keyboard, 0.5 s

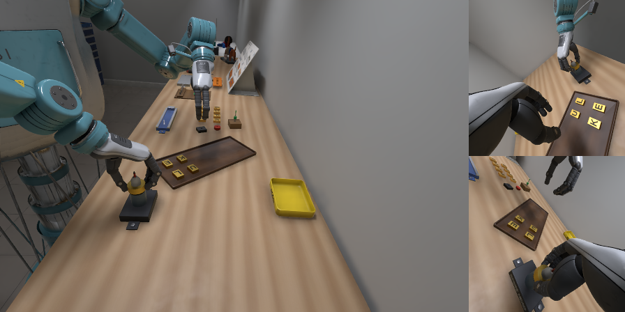R -192 349 401, 0 100 -1, 89 1 46, 29, tips 16 25 124, 22 70 125, 4 70 125. L -77 252 622, 0 100 0, -25 0 97, 33, tips 15 -22 125, 21 -70 125, 4 -71 125. Base. Camera 423, 5 53 84, 100 -9 0

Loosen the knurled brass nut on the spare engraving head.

R> d1 r2 q19 x15 thumb -2 -10 5 index 0 7 3 middle 0 4 2 L> x1
